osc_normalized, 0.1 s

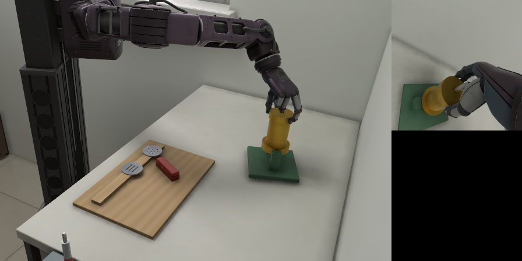R 583 -377 162, 0 0 -100, 70 -72 0, 53, tips 8 7 104, 21 73 105, 5 72 105, -9 36 47, -18 35 42. Base. Camera 336 -1200 569, 4 87 -49, 100 -1 6

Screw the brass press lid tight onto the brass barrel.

[0.000, 0.000, 0.000, 0.000, 0.000, 0.000, -0.27, -0.019, -0.031, 0.000, 0.006, 0.020, 0.000, 0.000, 0.019, 0.000, 0.000, 0.000, 0.000, 0.000, 0.000, 0.000, 0.000, 0.000, 0.000]
